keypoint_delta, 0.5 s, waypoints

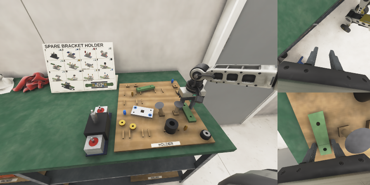R 251 428 387, 1 100 0, -100 0 -9, 46. L -495 279 2, 0 100 0, 69 0 -72, 36. Base. Head -20 40. Camera 1256, 0 65 76, 100 0 0

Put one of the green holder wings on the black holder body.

R500503499460500499539500505 L500500500511500489489500512 B500500500
